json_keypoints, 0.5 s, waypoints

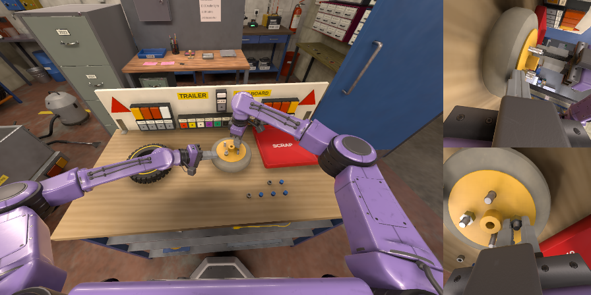R 598 -82 75, 0 0 -100, 91 -42 0, 16. L 538 27 67, 37 -85 -36, 14 -33 93, 0. Base. Head -1 48. Camera 127 -1 570, 67 -1 -74, -1 -100 0
{"right": {"points": [597.8, -81.9, 194.6, 581.7, -74.5, 74.6, 614.6, -89.7, 74.7]}, "left": {"points": [493.0, 129.2, 110.2, 539.2, 23.5, 76.0, 536.4, 30.1, 57.3]}, "base": [0.0, 0.0, 0.000], "head": [-0.014, 0.839]}

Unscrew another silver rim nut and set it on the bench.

{"right": {"points": [608.2, -79.6, 193.6, 601.6, -87.2, 73.6, 614.9, -72.0, 73.7]}, "left": {"points": [493.8, 128.8, 105.7, 539.9, 23.4, 69.9, 536.9, 30.3, 51.4]}, "base": [-0.1, 0.0, 0.000]}
